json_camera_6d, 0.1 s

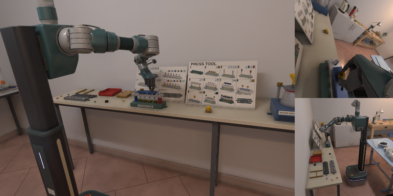R 29 -65 1233, 10 95 31, 45 24 -86, 11, tips 15 26 124, 16 60 125, 7 45 62, -10 42 56, -22 42 51. Base. Camera 457, -8 -95 -31
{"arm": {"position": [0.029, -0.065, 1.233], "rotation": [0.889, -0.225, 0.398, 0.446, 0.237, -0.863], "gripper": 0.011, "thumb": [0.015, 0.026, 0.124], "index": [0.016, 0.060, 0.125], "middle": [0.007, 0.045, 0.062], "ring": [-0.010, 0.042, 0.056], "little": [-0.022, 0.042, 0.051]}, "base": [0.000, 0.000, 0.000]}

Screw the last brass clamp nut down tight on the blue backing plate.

{"arm": {"position": [0.028, -0.065, 1.233], "rotation": [0.994, -0.067, -0.092, -0.066, 0.317, -0.946], "gripper": 0.000, "thumb": [0.017, 0.043, 0.120], "index": [0.018, 0.046, 0.120], "middle": [0.007, 0.045, 0.062], "ring": [-0.010, 0.042, 0.057], "little": [-0.022, 0.042, 0.051]}, "base": [0.000, 0.000, 0.000]}
